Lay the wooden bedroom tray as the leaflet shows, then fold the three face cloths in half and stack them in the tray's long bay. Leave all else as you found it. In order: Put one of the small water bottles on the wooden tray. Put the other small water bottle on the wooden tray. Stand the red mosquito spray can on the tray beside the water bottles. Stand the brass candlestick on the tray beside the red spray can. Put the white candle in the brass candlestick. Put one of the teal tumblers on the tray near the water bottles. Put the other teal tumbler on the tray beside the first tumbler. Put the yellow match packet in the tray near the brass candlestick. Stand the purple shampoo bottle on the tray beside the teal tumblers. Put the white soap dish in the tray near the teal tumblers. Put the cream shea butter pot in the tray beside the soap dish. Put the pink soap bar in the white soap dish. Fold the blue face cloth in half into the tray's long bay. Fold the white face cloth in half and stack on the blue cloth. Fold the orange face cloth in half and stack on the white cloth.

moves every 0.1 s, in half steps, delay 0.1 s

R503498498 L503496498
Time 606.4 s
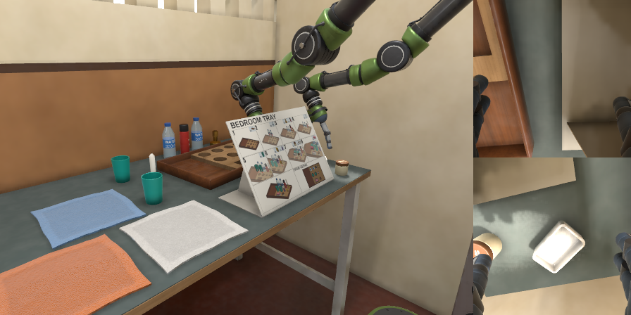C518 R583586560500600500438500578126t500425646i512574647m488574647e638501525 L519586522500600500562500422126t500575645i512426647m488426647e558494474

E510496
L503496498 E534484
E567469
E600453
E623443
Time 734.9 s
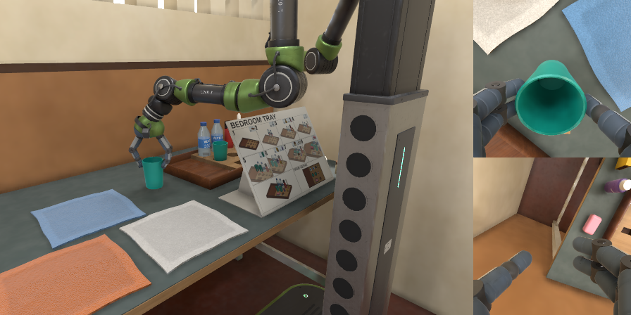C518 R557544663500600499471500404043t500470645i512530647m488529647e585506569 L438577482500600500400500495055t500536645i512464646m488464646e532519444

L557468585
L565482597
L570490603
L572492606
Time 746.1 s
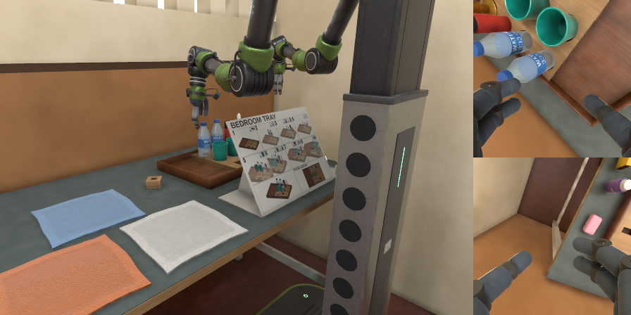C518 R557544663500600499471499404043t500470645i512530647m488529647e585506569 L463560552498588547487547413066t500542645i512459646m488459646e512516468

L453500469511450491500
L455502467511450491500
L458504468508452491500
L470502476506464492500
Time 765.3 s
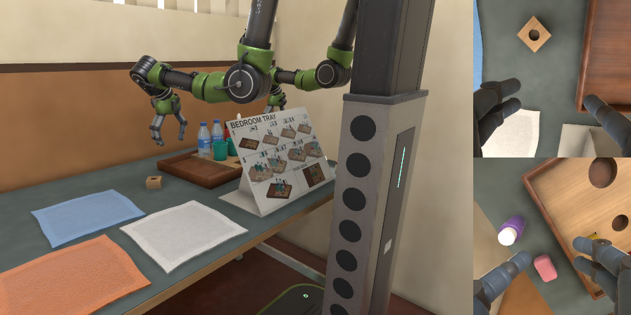C518 R547577612492600496413491452044t500469645i512530646m488530647e592517539 L445568505500600500569500572066t500542645i512459646m488459646e511517454

R549502512503452497500
R551510512503452497500
R548514514503454497500
R543516511502460499500
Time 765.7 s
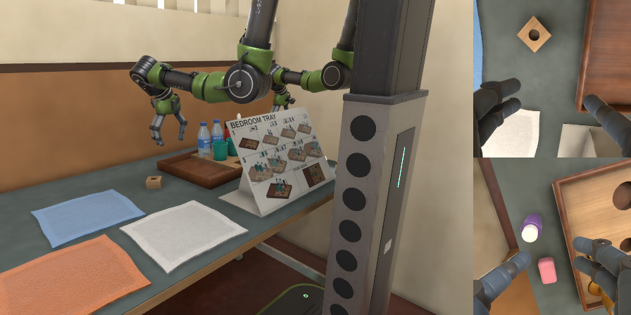C518 R554578614495600495427493432044t500469645i512530646m488530647e597518535 L445568505500600500569500572066t500542645i512459646m488459646e511517454

R532512510502468499500
R522508505
hold
hold
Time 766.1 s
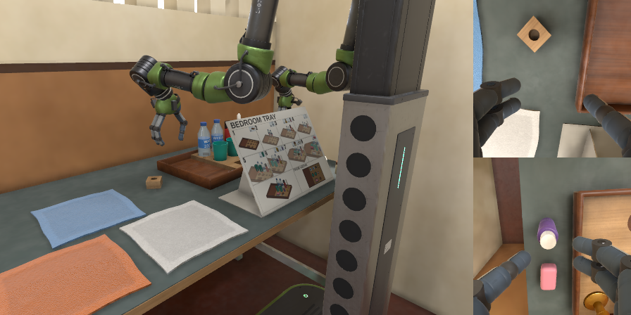C518 R559580615497600495439494421044t500469645i512530646m488530647e599518532 L445568505500600500569500572066t500542645i512459646m488459646e511517454

hold
hold
R502516499t500503500i500497500m500497500
R502532499501500502500
R502542499t500503500
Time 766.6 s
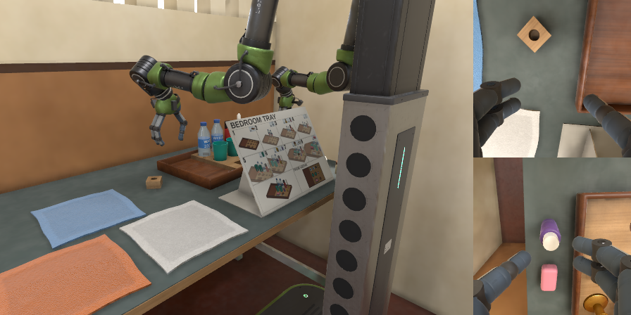C518 R559581615497600495440494420042t500470645i512529646m488529647e599518532 L445568505500600500569500572066t500542645i512459646m488459646e511517454

R500544500t500504499i500497499m500497499
R500540500t500501500i500500501m500499500
R500534500i500500501
R502526499i500500501
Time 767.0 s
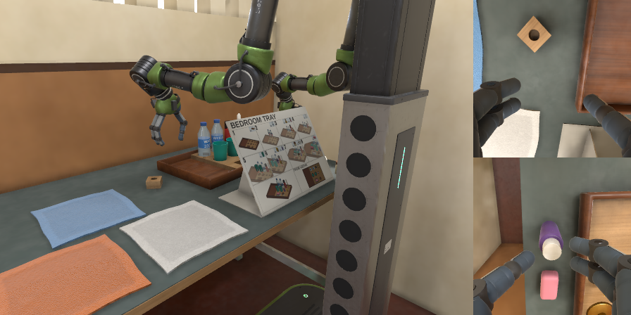C518 R559588616496600496440494420037t500473645i512527647m488526646e599518533 L445568505500600500569500572066t500542645i512459646m488459646e511517454

R502518499
R502510499
hold
hold
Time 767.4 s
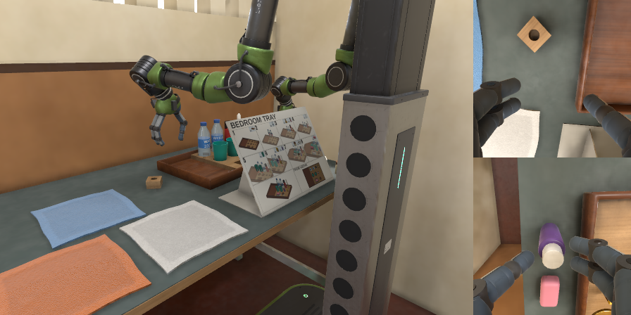C518 R559591616496600496440494420037t500472645i512526647m488526646e598518533 L445568505500600500569500572066t500542645i512459646m488459646e511517454

hold
Rt500505500i500494499m500495500
hold
Rt500505500i500494500
Rt500505500i500495500m500495500
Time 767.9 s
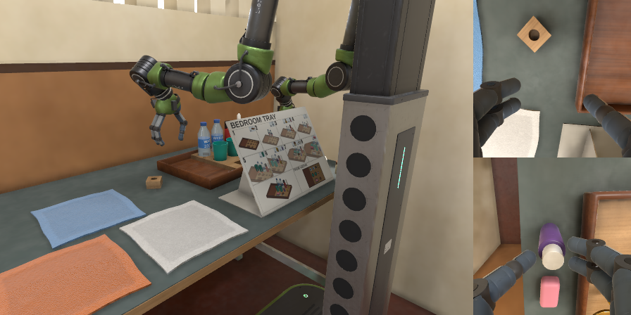C518 R559591616496600496440494420029t500476645i512522646m488523646e598518533 L445568505500600500569500572066t500542645i512459646m488459646e511517454

Rt500505500i500495500m500495500
Rt500505500i500495500
Rt500505500i500495500m500495500
Rt500505500i500495500m500495500
